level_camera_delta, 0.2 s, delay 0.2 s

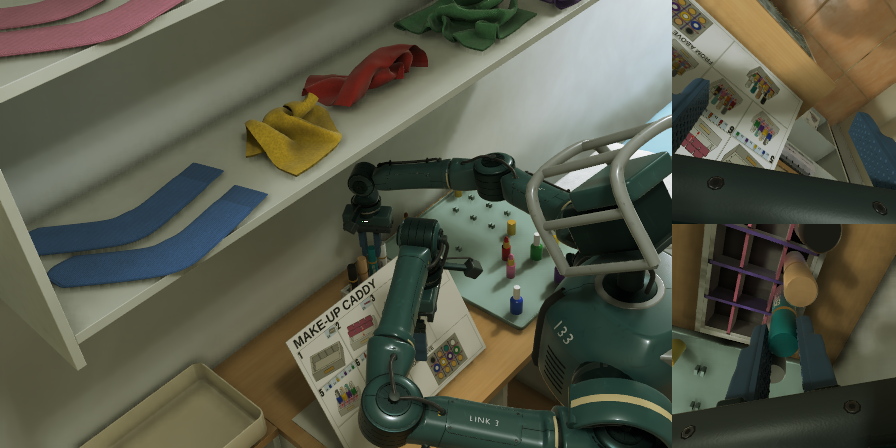R -58 1245 1507, 0 100 -1, -97 0 24, 21. L 40 1031 1019, 0 100 0, -23 0 -97, 110. Base. Camera 1362, -7 61 79, 99 12 0

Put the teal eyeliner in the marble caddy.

R500510500500500500480 L500500500 B500500500
